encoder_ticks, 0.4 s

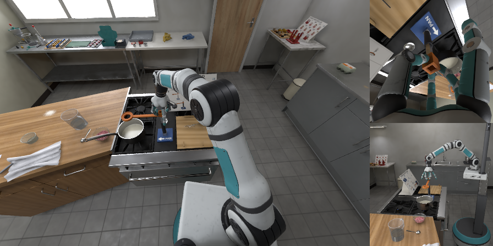R joints -38 41 75 10 60 -69, 561 433 281, -4 16 -99, -21 97 16, 25, tips 0 -21 145, 90 -29 145, 12 17 146, -11 17 146, -89 -29 145. Torso joints 872. Base. Head 8 52. Camera 17 200 908, 61 8 -79, 14 -99 0
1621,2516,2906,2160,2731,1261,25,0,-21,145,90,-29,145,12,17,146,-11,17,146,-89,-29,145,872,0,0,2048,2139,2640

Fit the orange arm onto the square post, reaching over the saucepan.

1622,2521,2911,2165,2720,1256,10,0,2,132,90,-30,145,10,-4,135,-8,-5,134,-88,-29,145,872,0,0,2048,2137,2640
